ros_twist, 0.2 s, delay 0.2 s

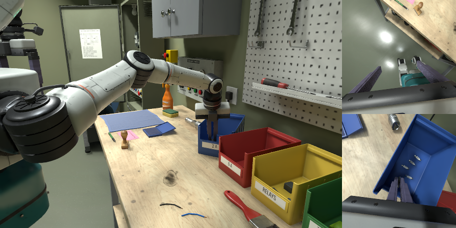R 678 -407 63, 32 2 -95, 25 -97 7, 9. L 301 150 294, 0 0 -100, 0 -100 0, 128. Camera -202 -572 442, 89 35 -29, 37 -93 -1

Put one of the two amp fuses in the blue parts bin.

right_twist: {linear: {x: 0.011, y: 0.004, z: -0.053}, angular: {x: 0.04, y: -0.02, z: 0.00}}
right_gripper: {position: 0.024}
left_twist: {linear: {x: 0.000, y: 0.000, z: 0.000}, angular: {x: 0.00, y: 0.00, z: 0.00}}
left_gripper: {position: 0.128}
